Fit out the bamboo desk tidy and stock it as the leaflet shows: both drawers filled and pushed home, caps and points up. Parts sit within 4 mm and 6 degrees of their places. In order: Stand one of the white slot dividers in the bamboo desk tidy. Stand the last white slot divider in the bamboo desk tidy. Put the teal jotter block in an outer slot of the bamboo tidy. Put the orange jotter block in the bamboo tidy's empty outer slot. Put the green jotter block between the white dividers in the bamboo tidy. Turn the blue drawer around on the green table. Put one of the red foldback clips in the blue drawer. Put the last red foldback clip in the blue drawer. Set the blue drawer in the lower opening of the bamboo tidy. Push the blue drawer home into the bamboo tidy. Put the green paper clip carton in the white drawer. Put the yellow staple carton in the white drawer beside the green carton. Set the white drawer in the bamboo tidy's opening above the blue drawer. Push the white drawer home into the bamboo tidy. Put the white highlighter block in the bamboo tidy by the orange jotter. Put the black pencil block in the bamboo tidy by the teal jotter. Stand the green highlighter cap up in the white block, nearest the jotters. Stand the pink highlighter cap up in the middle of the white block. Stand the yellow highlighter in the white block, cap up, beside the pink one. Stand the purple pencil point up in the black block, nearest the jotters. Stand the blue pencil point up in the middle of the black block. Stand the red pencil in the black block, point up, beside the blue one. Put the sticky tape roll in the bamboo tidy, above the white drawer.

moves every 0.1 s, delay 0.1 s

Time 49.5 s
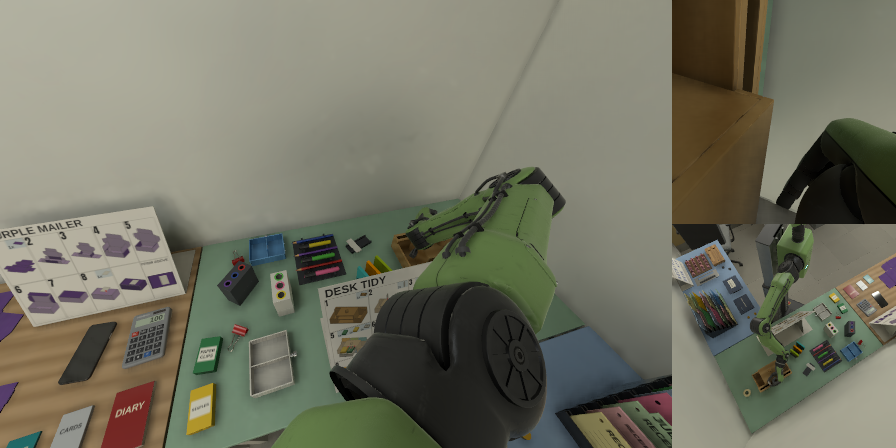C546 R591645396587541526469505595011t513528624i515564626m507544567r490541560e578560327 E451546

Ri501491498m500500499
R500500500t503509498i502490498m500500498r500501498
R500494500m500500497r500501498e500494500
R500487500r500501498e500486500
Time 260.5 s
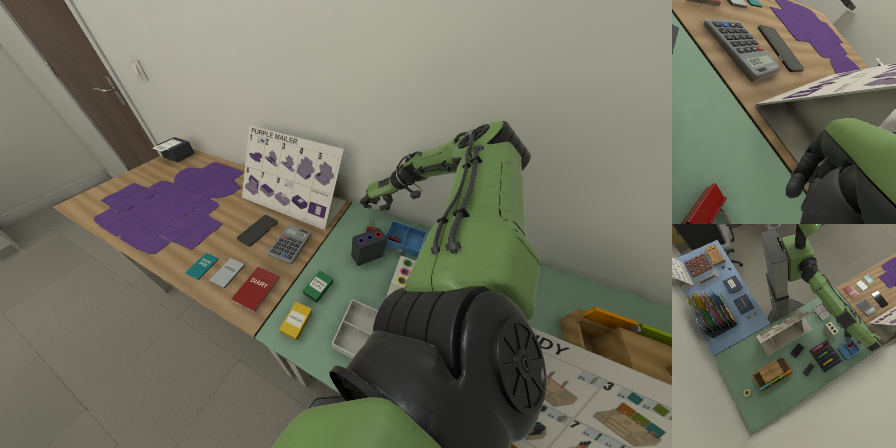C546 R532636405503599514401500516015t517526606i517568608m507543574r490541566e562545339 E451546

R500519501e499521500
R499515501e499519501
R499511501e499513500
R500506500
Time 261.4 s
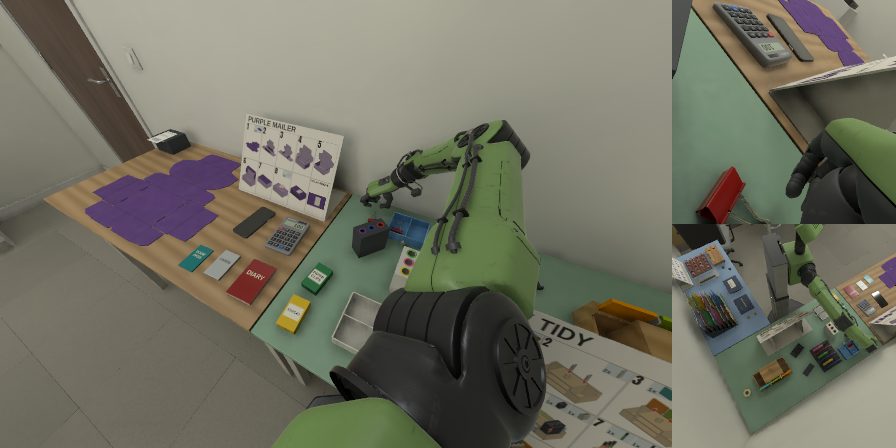C546 R532634405502599514401500515015t517526606i517568608m507543574r490541566e562546339 E451546

R497500501501500499500
hold
hold
hold
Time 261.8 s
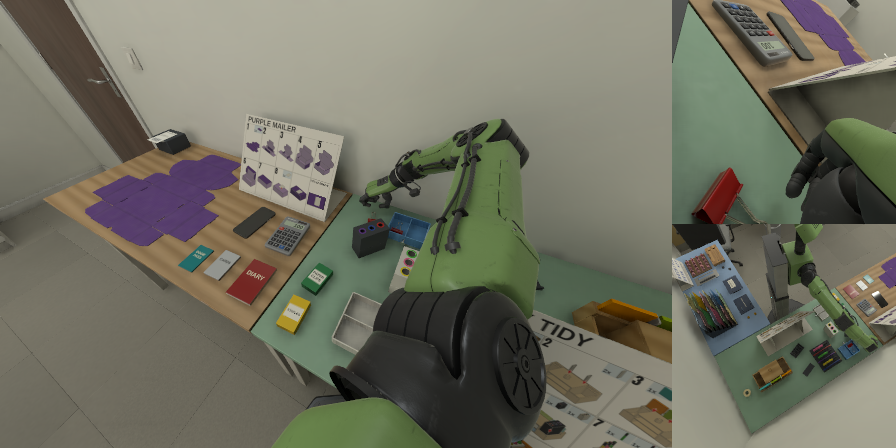C546 R531634405503599515401501515015t517526606i517568608m507543574r490541566e561545339 E451546

hold
R500503500e500503500
R500509500e500510500
R500517500e500517500
R500521500e500521500
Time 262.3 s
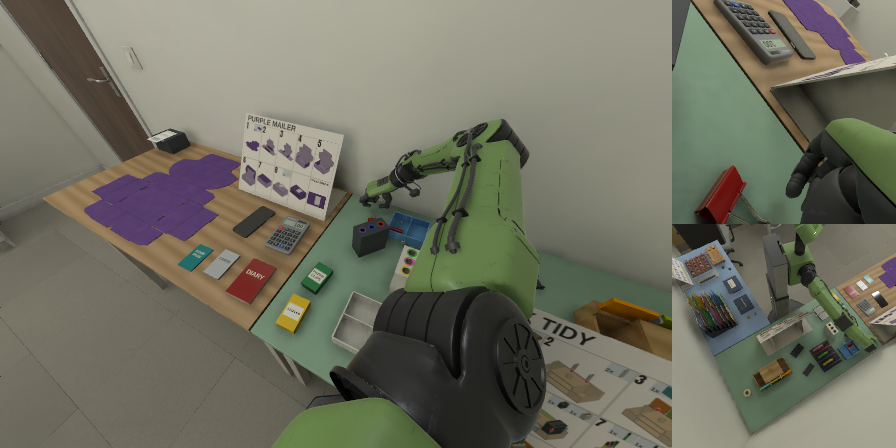C546 R531634405503599515401501515015t517526606i517568608m507543574r490541566e561546339 E451546

R500521500e500521500
R499516500e499517500
R499507500e499509500
hold
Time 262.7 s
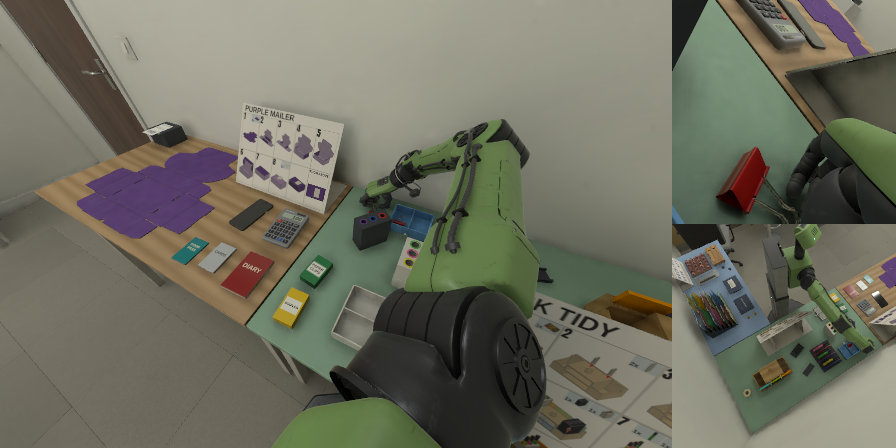C546 R531634405503599515401501515014t517526606i518567607m507543574r490541566e561545339 E451546

Ri499502501
hold
hold
Rt501505500i500497501
hold
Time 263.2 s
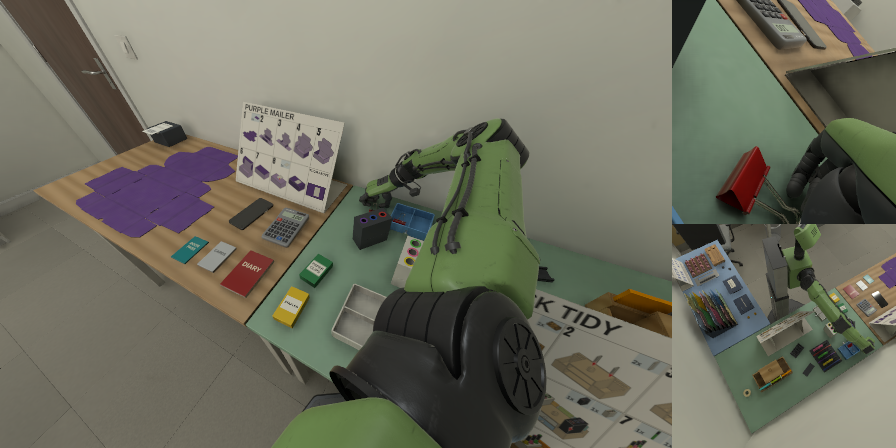C546 R531634406503599515401500515014t517526606i517567607m507543574r490541566e561545339 E451546

Ri500496501
Rt500502500i500496501
Rt500502500i500496501
Ri500496501
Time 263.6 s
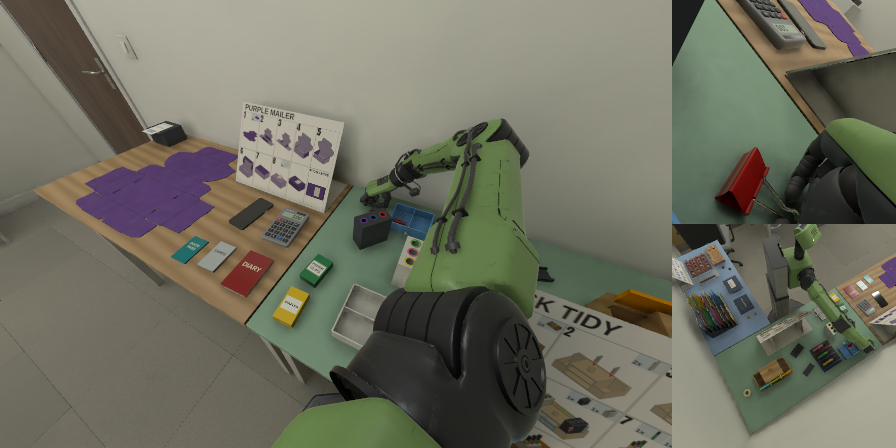C546 R531634406503599515401500515007t518531606i518563607m507543574r490541566e561545340 E451546

Rt500502500i500496501
Rt500503500i500496501
Rt500503500i500496501
Rt500503500i500496501
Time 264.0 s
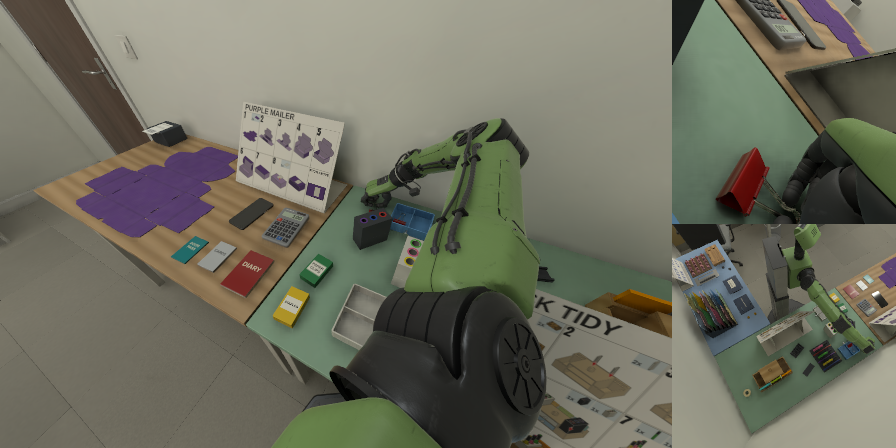C546 R531634406503599515401500515002t518533606i518559607m507543574r490541566e561545340 E451546

Rt500500499i500499500
Rt500502498i500497498m500500498r500500498
Rm500500497r500500497
Rt501504498i501497499m500500497
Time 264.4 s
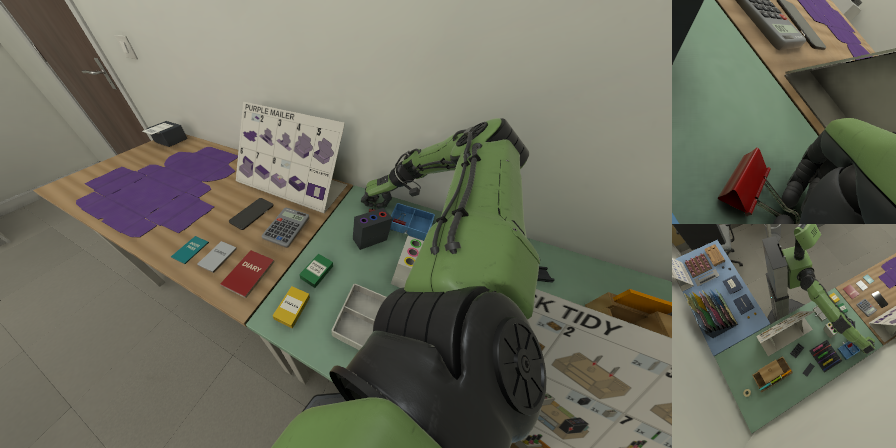C546 R531634406503599515401500515001t517534606i519557607m507543573r490541565e561545339 E451546

R501502499m500500497r500500497
Rm500500497r500500497
Rt500503499i500497500m500500497
R501501499m500500497r500500497
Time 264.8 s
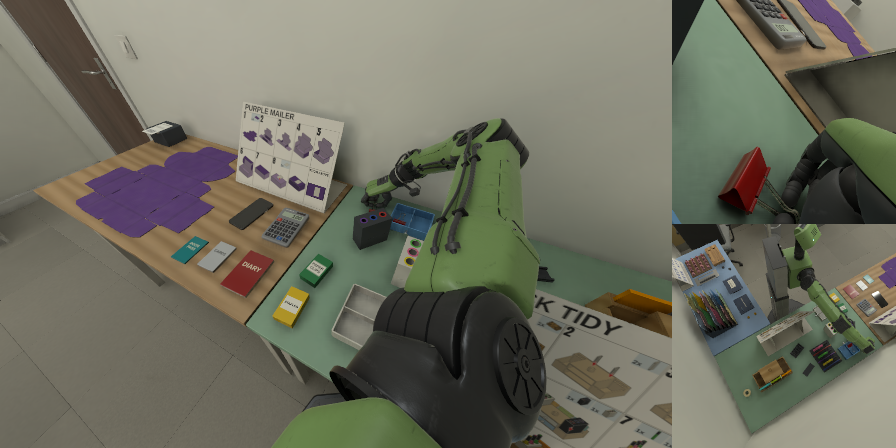C546 R531634406503599515401500515001t518534606i519557607m507543569r490541561e561545339 E451546

R501498499e500497500
R501494499m500500497r500501497e500492500
R500488499t500504499i500497499m500501498e500488500
R499483499e500483500
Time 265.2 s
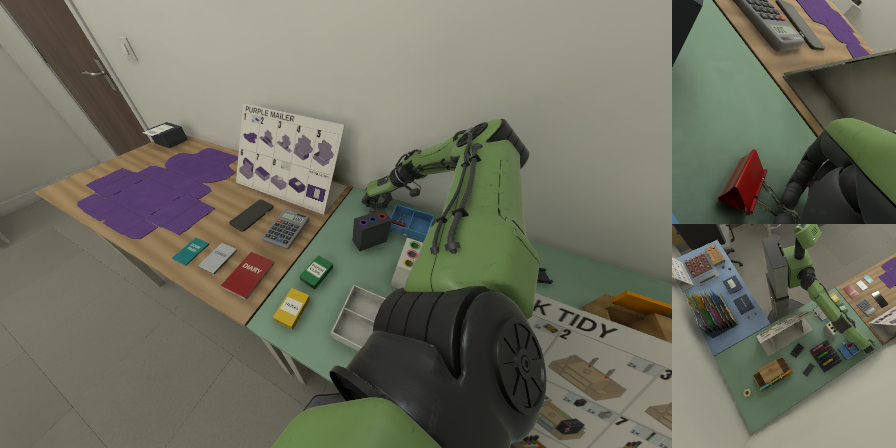C546 R531634405503599514401501515000t518535606i519556607m507543566r490541558e561546339 E451546

R499478500i500497499m500501499r500501499e500480500
R500475499e499478500
R500472499t500502499i500498499m500500501r500500501e499477501
R500474499m500500502r500499502e499477500
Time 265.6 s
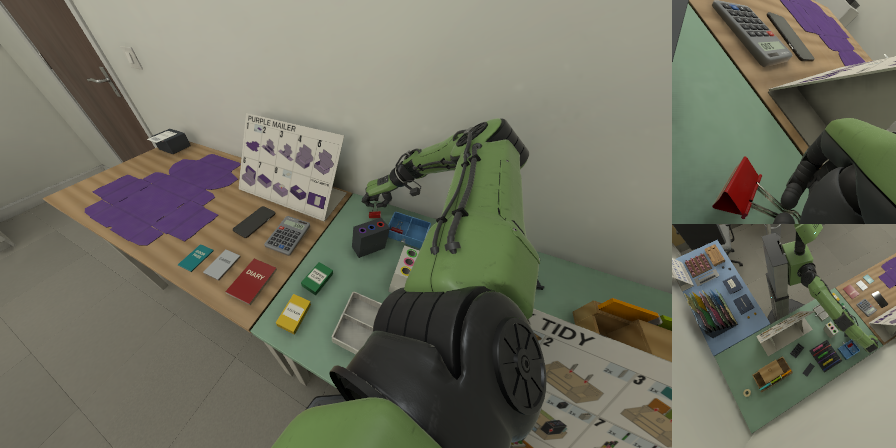C546 R531634405502599514401500515000t517535606i519556608m507544564r490542557e561546339 E451546

R500475499m500500503e499478500
R500476498t501502499r500500502e500478500
R500476498e500478500
R500477498e500478500
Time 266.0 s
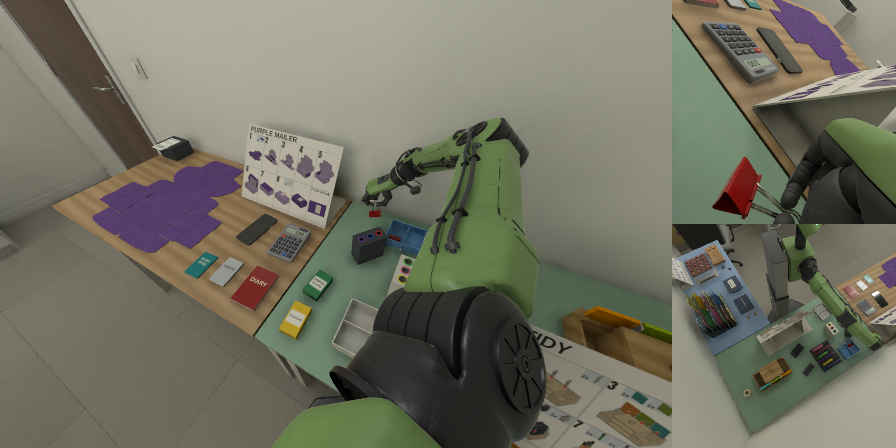C546 R531633406502599514401500515000t517535606i519556608m507544567r490541559e561545339 E451546

R500477498e500478500
R500477498e500478500
R500477498e500478500
R500477498e500478500
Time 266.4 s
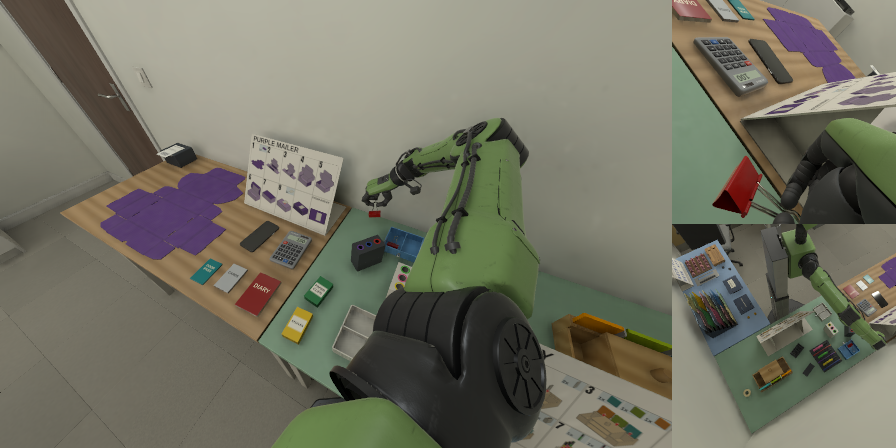C546 R531633406502599514401500515000t518535606i519556608m507544567r490542560e561546339 E451546

R500477498e500478500
R500475498e499478500
R500476499e500478500
R500476499e500478500
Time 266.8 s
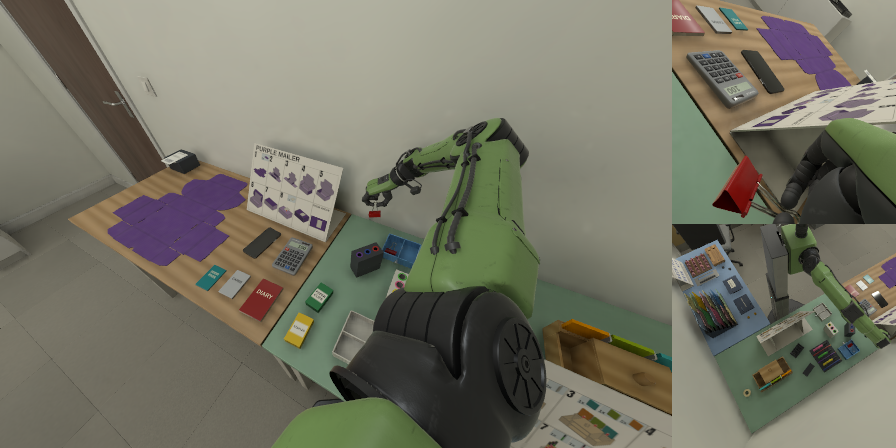C546 R531633406502599514401500515000t518535606i519556608m507544567r490542560e561545339 E451546

R500477498e500478500
R500476498e500478500
R500477498e500478500
R500476498e500478500
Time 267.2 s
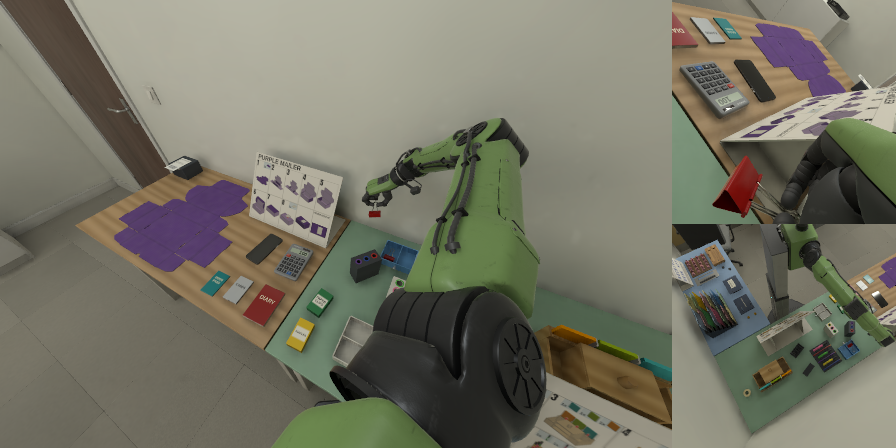C546 R531633406502599514401500515000t518535606i519556608m507544567r490542560e561546339 E451546

R500477498e500478500
R500478498e500478500
R499481498e500479500
R499485499e501482500
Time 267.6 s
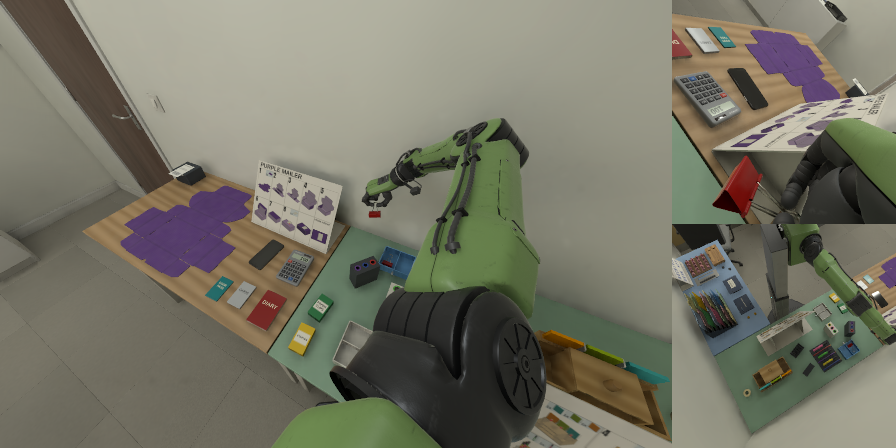C546 R531633406502599514401500515000t518535606i519556608m507544567r490542560e561545339 E451546

R500489499e500488500
R500494500
hold
hold
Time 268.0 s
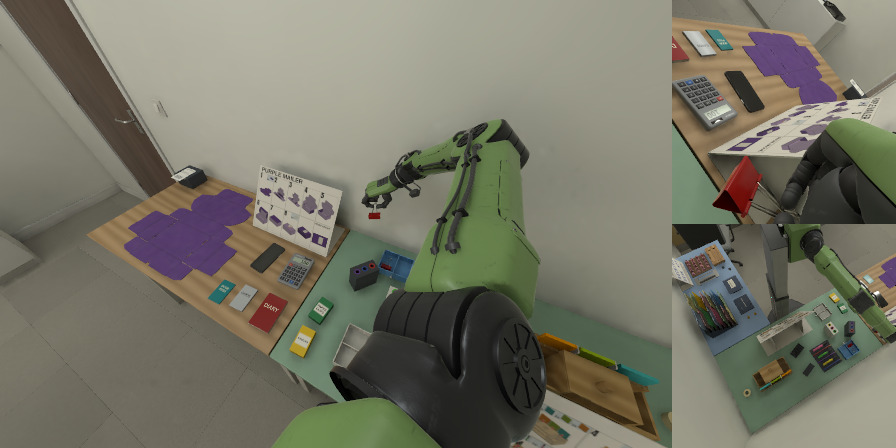C546 R531635405503599514401501515000t518535606i519556608m507544567r490542560e561545339 E451546

R507506499501501500500
R516514496502503500500
R526523492503505500500
R532529490504506500500
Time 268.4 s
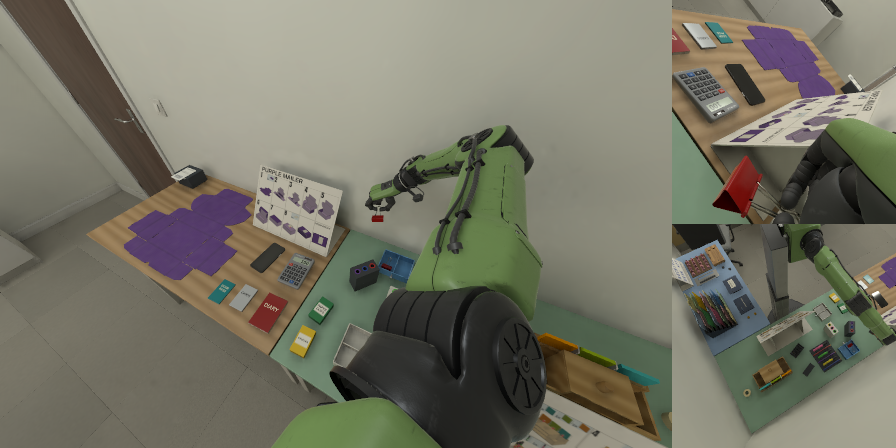C546 R536639404503599516402500518000t518535606i519556608m507544567r490542560e564547338 E451546

R535533487505507499500
R534534485505508498500
R531533484505508498500
R530534481505507498500
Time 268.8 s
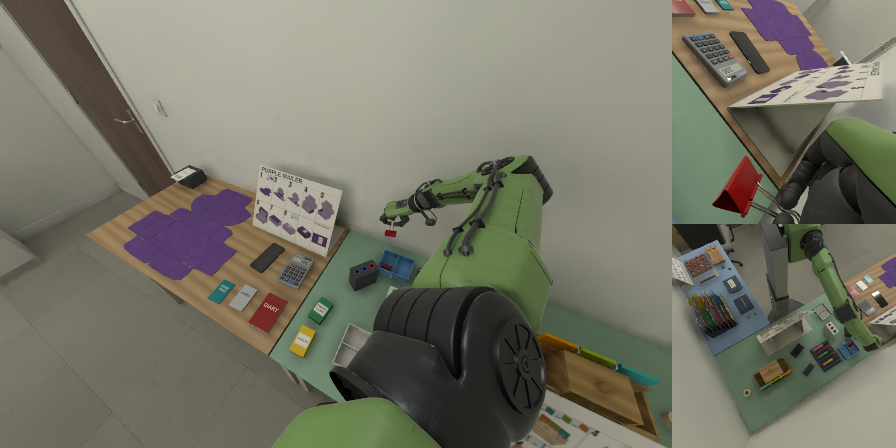C546 R551653399507597523404500529000t518535606i519556608m507544567r490542560e573557331 E451546

R528535479505507498500
R525536478506508498500
R520538477506508497500
R514538476506507497500
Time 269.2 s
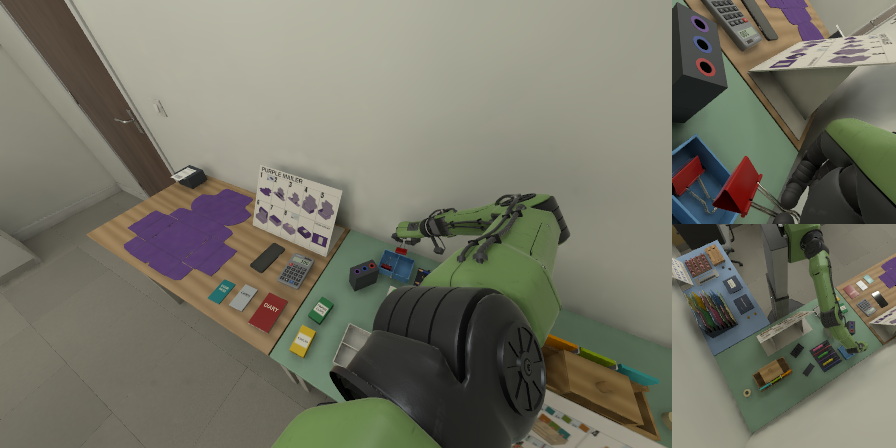C546 R563669390513595530408500540000t518535606i519556608m507544567r490542560e582569320 E451546

R508530480504505498500
R503520487503503498500
R500509494
R499503498500501500500
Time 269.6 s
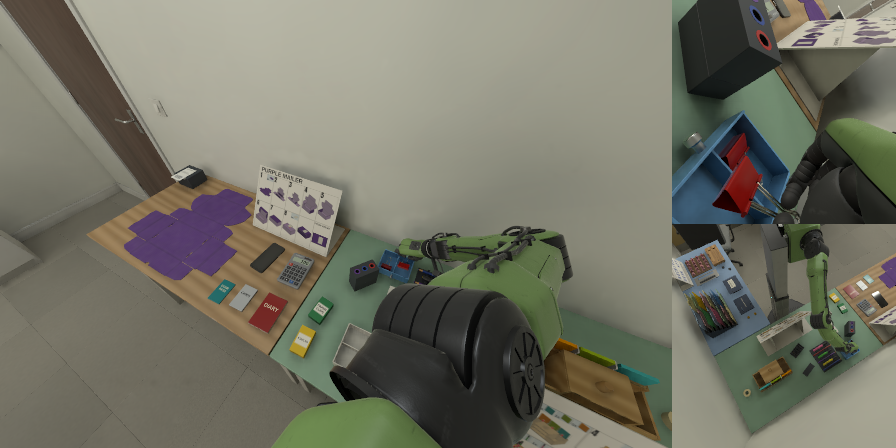C546 R567680383518592534411500546000t518535606i519556608m507544567r490542560e585580311 E451546

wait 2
R500499500
hold
R500497500
R500491500e500491500
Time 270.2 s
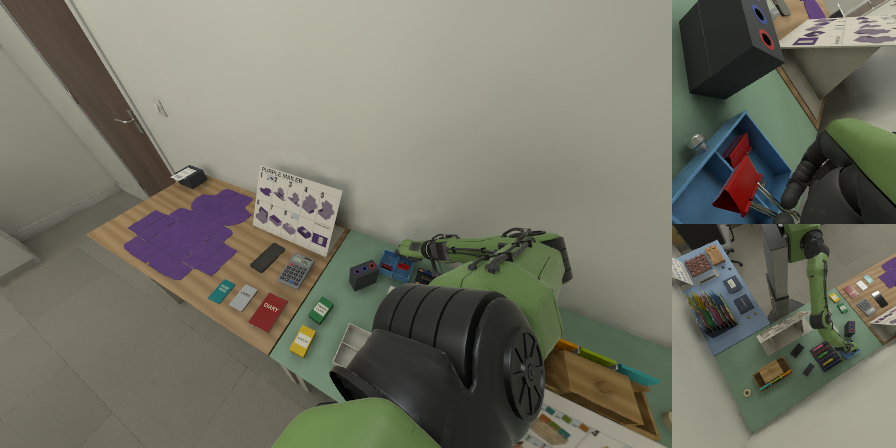C546 R567681382518592534411500546000t518535606i519556608m507544567r490542560e585581310 E451546

R500482500e500482501
R500476499e500476502
R500475498e500475502
R500477499e500478500
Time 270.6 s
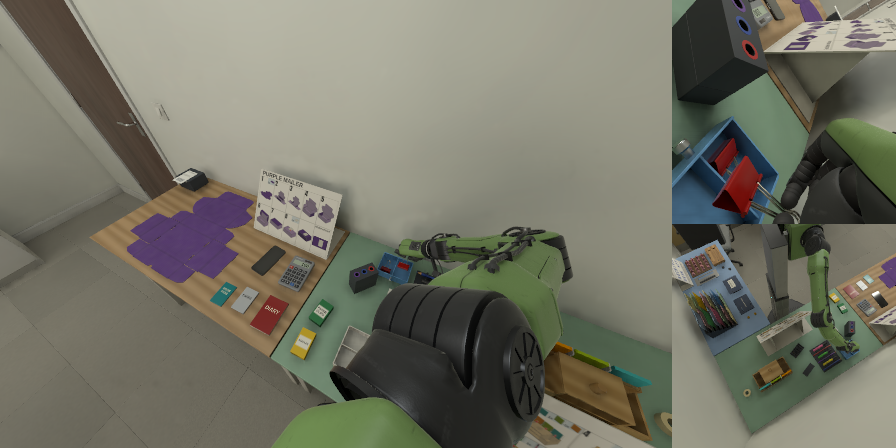C546 R567681383518592534411500546000t518535606i519556608m507544567r490542560e585580310 E451546

R500483499t500501500i500497499e500484499
R500492499
hold
hold
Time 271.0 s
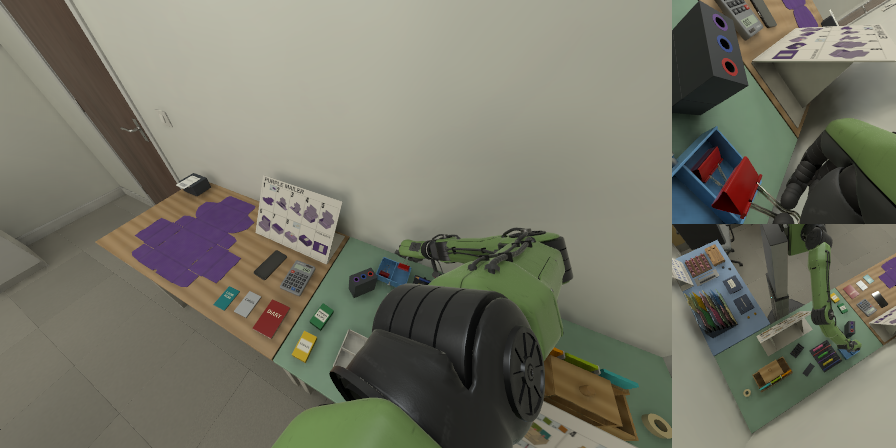C546 R567681382518592534411500546000t518535607i519556608m507544567r490542560e586581310 E451546

hold
hold
R502502502503499500500
R505506503506498501500
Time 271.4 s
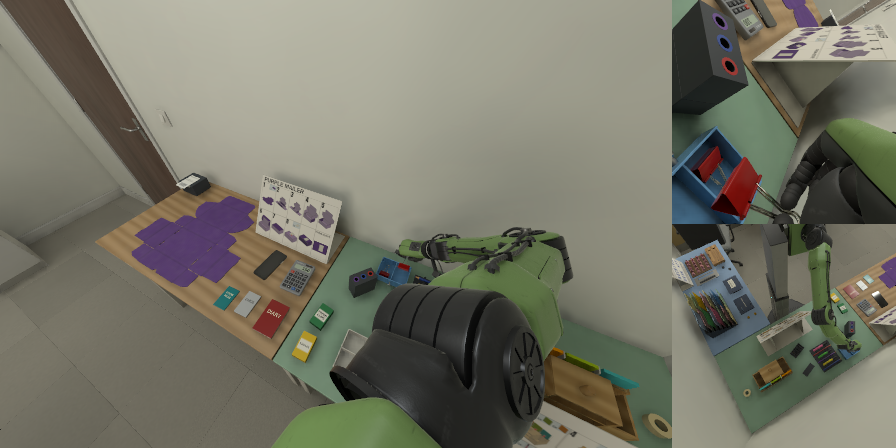C546 R567681382518592534411500546000t518535607i519556608m507544567r490542560e585581310 E451546

R506513503509496502500
R505518501511495503500
R500523498511495503500
R495524495511496502500
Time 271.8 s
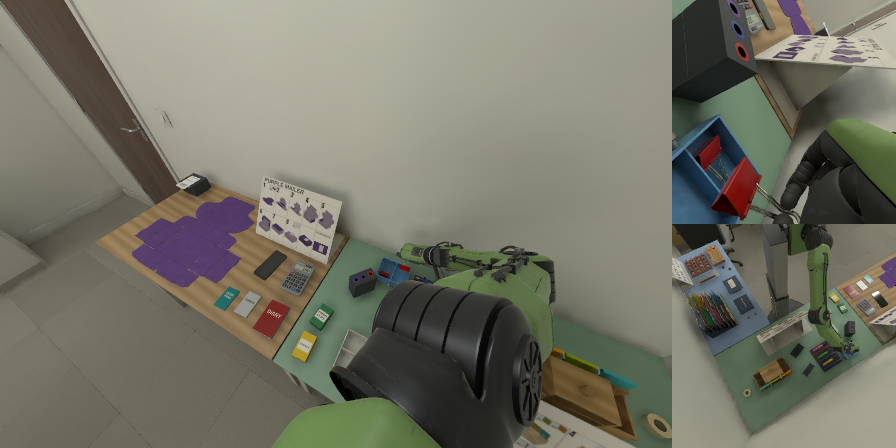C546 R569686384513588546409492541000t518535607i519556608m507544567r490542560e582592305 E451546

R493520494509497501500
R493513495506498501500
R496506497
R499502499
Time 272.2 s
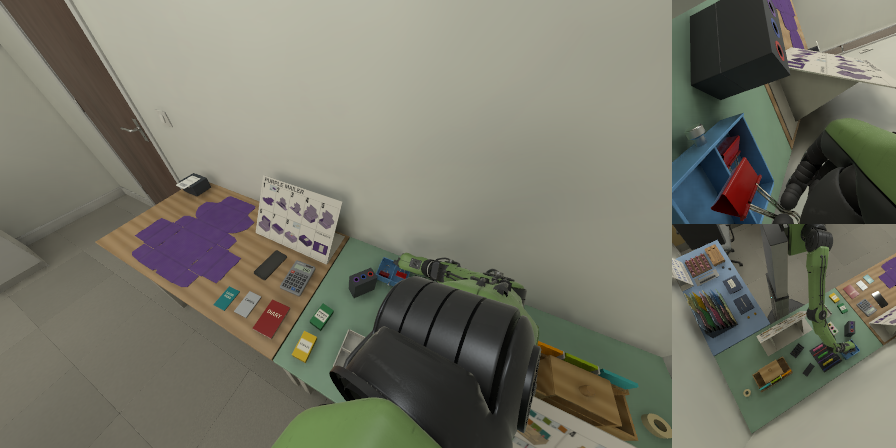C546 R566695382508581557408485535000t518535607i519556608m507544567r490542560e575604301 E451546

hold
hold
hold
R500504500e502505500
R500513500e502513500
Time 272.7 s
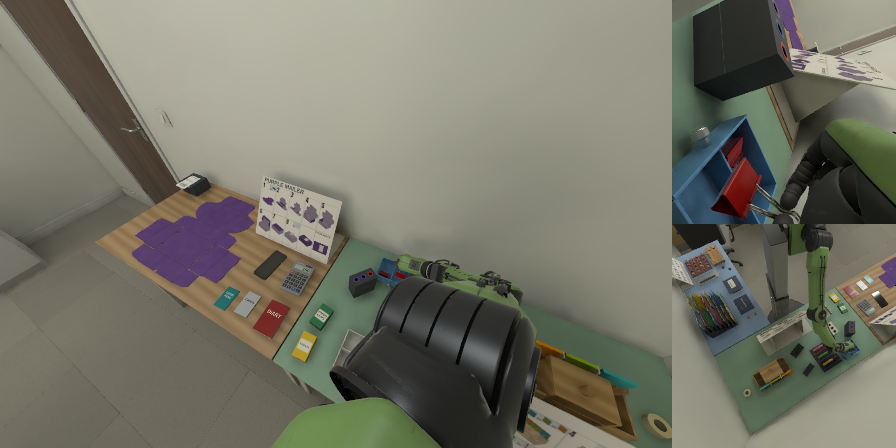C546 R566695382508581558408485535000t518535607i519556608m507544567r490542560e574605301 E451546

R500520500e501519500
R500520501e501520500
R500515501e501515501
Re501507500
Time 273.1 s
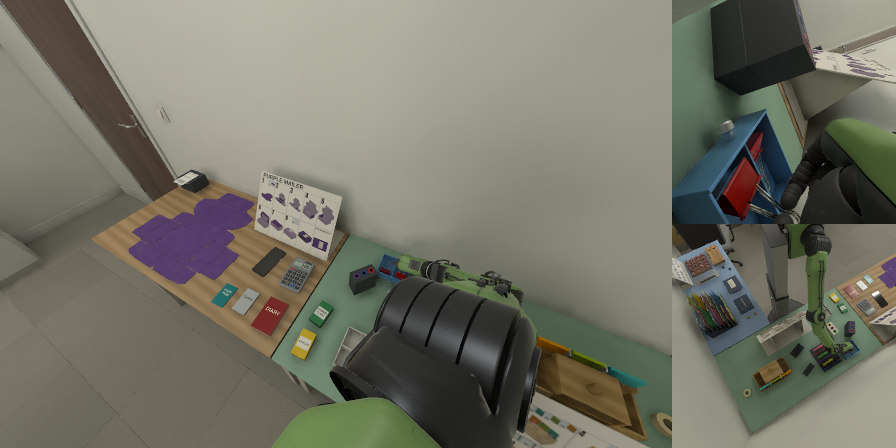C546 R566695382508581558408485535000t518535607i519556608m507544567r490542560e574605301 E451546

hold
hold
hold
hold
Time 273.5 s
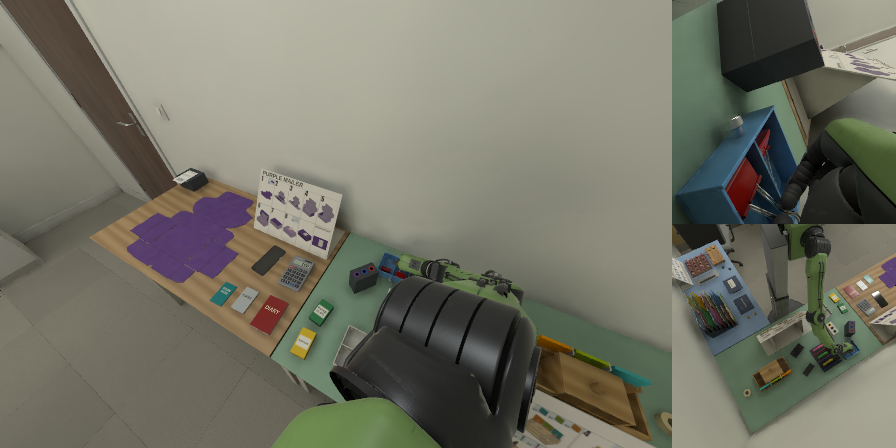C546 R566695382508581558408485535000t518535607i519556608m507544567r490542560e574605301 E451546

Ri500499499
Rt500501500
Rt500499500i500501500
Rt500497500i500502500
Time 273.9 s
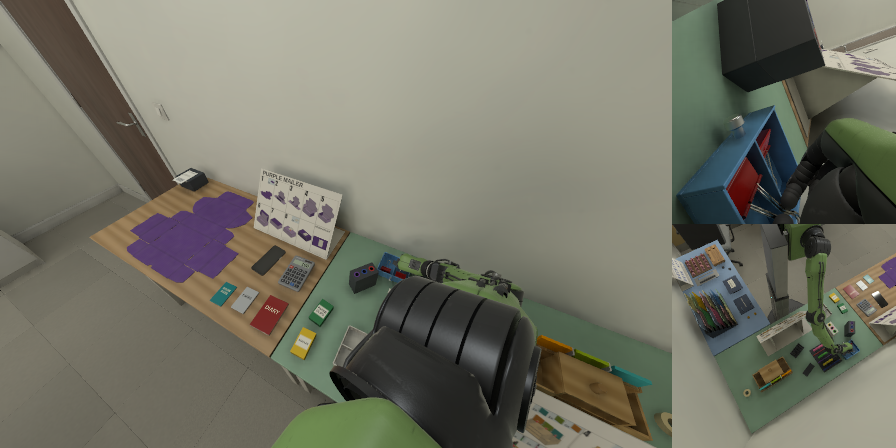C546 R566695382508581558408485535000t518535607i519556608m507544567r490542560e574605301 E451546

Rt500496500i500504500
Rt500495500i499505500
Rt500493501i499509500m500499503r500499503
Rt500496500m500499505r500499504
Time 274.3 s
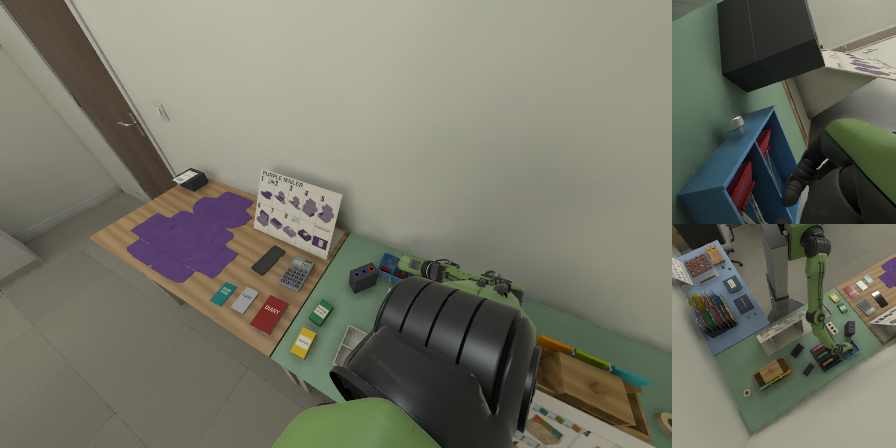C546 R566695382508581558408485535006t518531607i518560608m507544567r490542560e574605301 E451546

Rm499500505r500499505
Rm499500504
hold
hold
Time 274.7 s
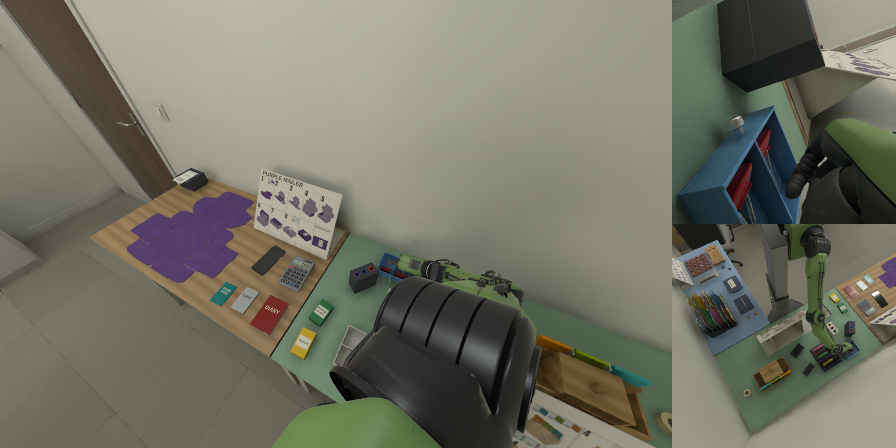C546 R566695382508581558408485535013t518527607i518567608m506544573r490541565e574605301 E451546

R500498500
R500491500e501491500
R500483499e500483500
R499479499e500479499
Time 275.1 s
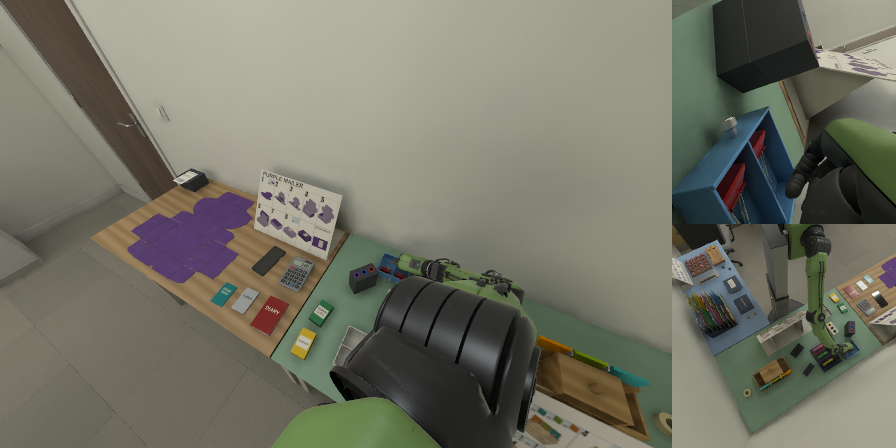C546 R566695382508581558408485535013t518527607i518567608m506543574r490541565e575604301 E451546

R499483498e500483499
R500490499e501490500
hold
hold
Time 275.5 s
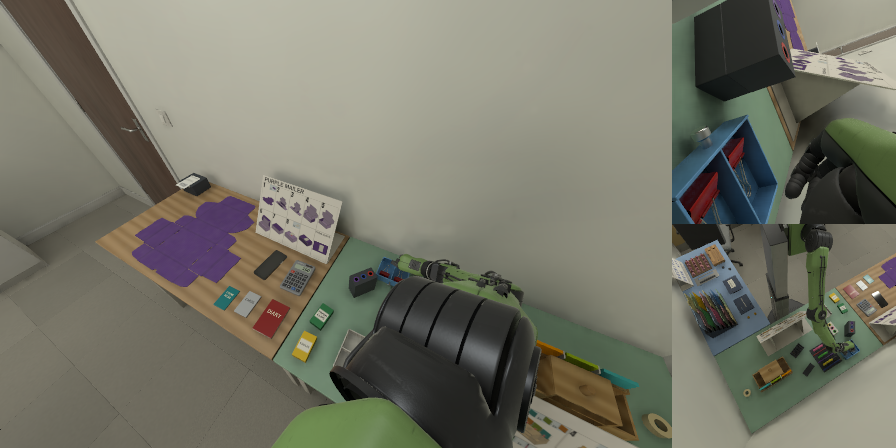C546 R566695382508581558408485535013t518527607i518567608m506543574r490541565e574605301 E451546

hold
hold
hold
Rt500498502i499504502m500500502r500500501
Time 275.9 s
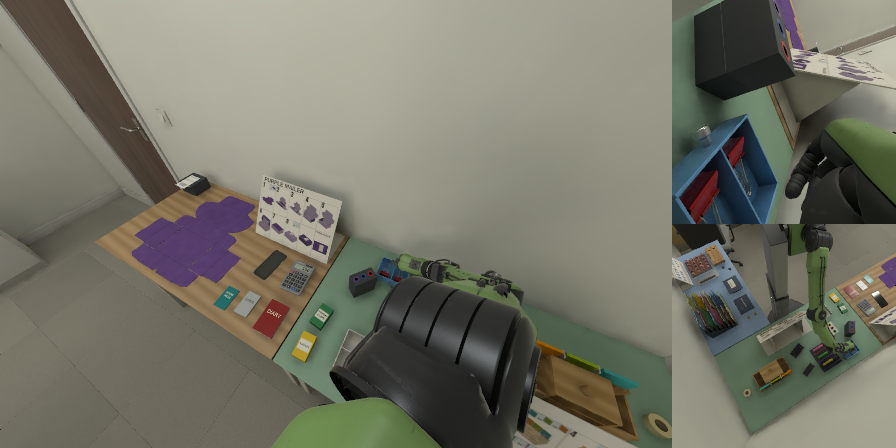C546 R566695382508581558408485535013t518527607i518567608m506543574r490541565e574605301 E451546

Rt500486511i498519507m500505514r500500507
Rt500465514i499538507m498531536r498511532
Rt497447503i502548501m498560538r497551548
Rt497452491i505540493m499573521r496580534
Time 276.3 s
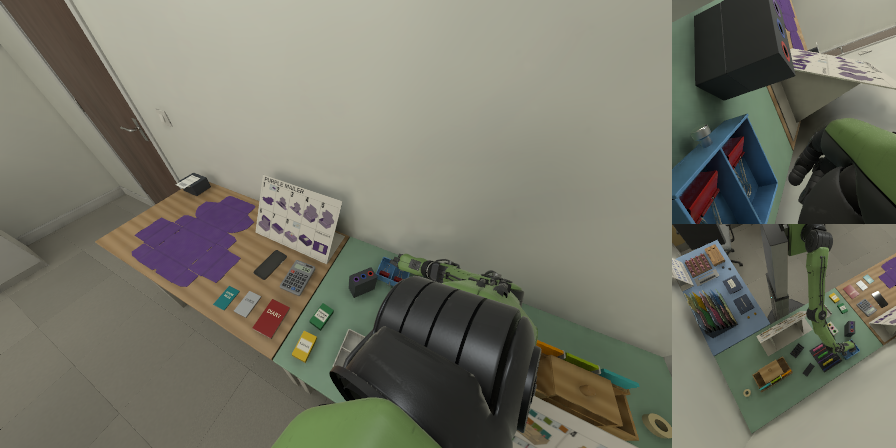C546 R566695382508581558408485535056t518505620i516594616m504557601r489543586e574605301 E451546

Rt495470486i505524492m500561499r497577507
Rt500488491i503513494r501545490
Rt500496495i501506497r502519491
Rt501499499i500502500m500501500r502504499
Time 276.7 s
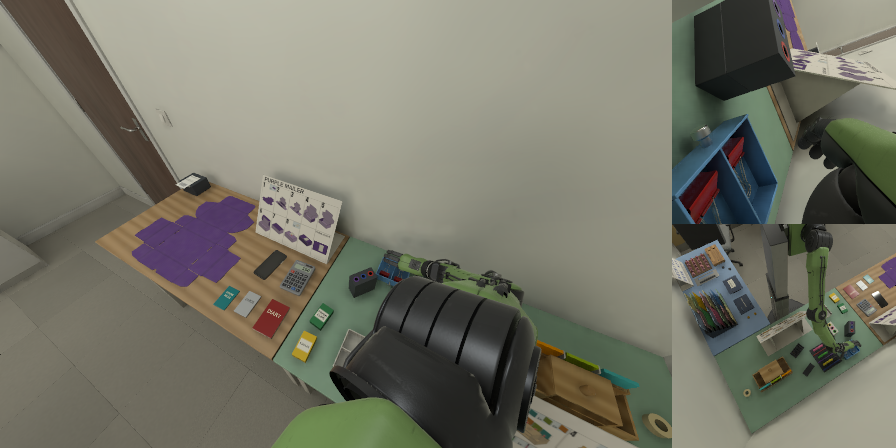C546 R566695382508581558408485535096t514465608i521628608m504629609r486626607e574605301 E451546

R502492503498500500500t500502501m500499500r501498503
R506480507495501501500t500509506i500495503m500497501
R505468510489501502500t500503503i500495503m500497503r500497502
R499458510483502503500t500505503i500495503m500499501
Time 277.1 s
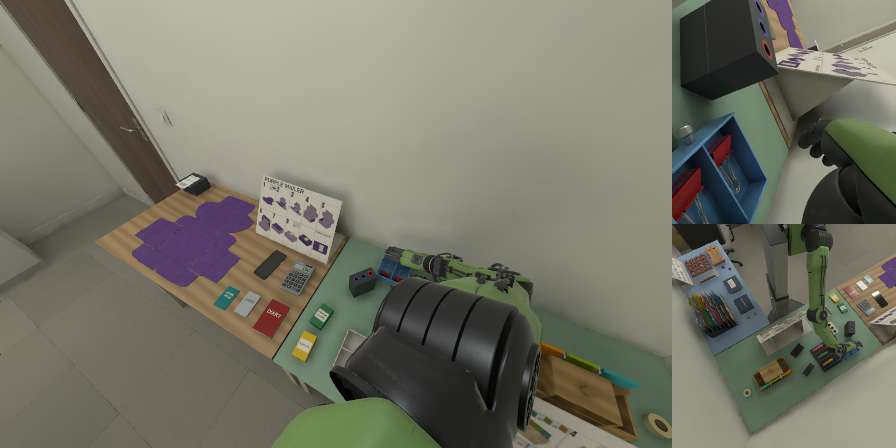C546 R568691383508583555408486536096t515467609i521628609m504628609r488627608e578601303 E451546

R487459503479503502500t500511507i500492505m500496502
R474467492477504501500t501500500i500501500m500499500
R471478485479504501500t500506504i500497502m500497502
R477488485484503500500t500493496i500504498m500503499
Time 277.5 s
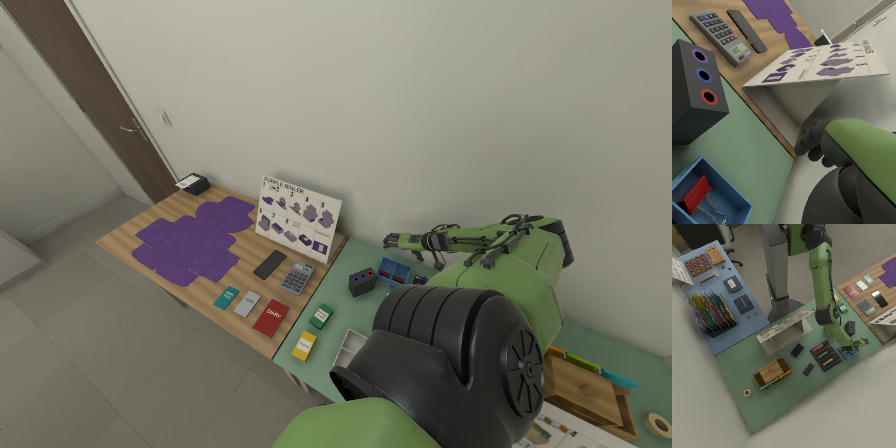C546 R560674382508597524410497544096t515474614i521622613m504625612r488626609e585576314 E451546

R487496489490501500500t500500501i500498501m500501500
R495498495496500500500t500494496i500503498m500501500
R499499499499500500500i500502499
hold
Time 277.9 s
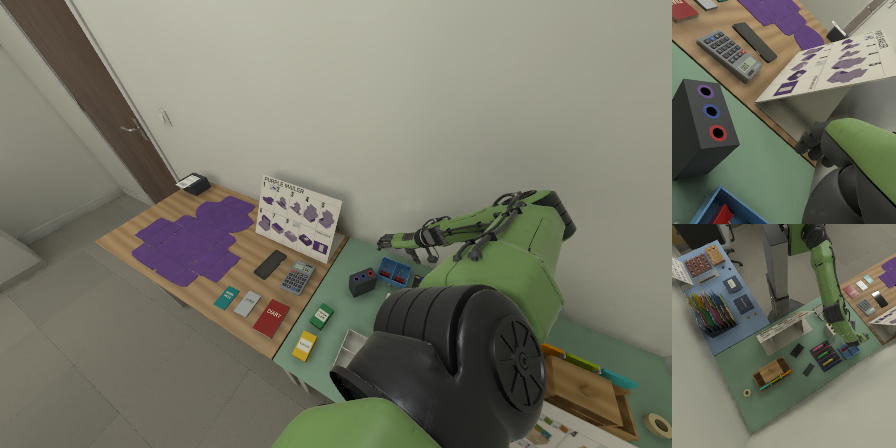C546 R556672378508599511411502545096t515471613i521623612m504626612r488626609e582567320 E451546

R500500500
R500502500e500503500
R500509500e500509500
R501516501e500517500
